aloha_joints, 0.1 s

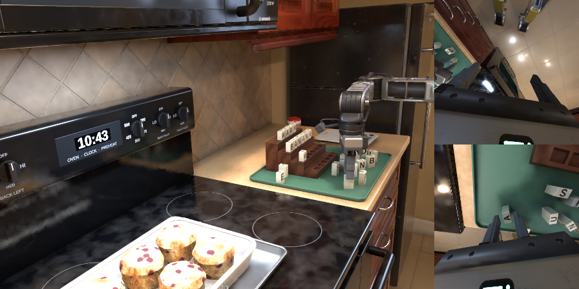R joints 86 64 -86 112 -91 92 74, 404 -277 53, -1 0 -100, -43 -90 0, 29. L joints 127 14 -83 103 -51 96 -86, 280 -12 276, 0 0 -100, 0 100 0, 110. Torso joints 424. Camera 1006 612 470, -22 -93 -29, -97 25 -6
[2.224, 0.243, -1.452, 1.801, -0.887, 1.668, -1.508, 1.00, 1.501, 1.109, -1.494, 1.961, -1.589, 1.600, 1.293, 0.26, 0.424]

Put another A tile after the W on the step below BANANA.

[2.224, 0.243, -1.452, 1.801, -0.887, 1.668, -1.507, 1.00, 1.472, 1.108, -1.507, 1.960, -1.617, 1.569, 1.292, 0.26, 0.424]
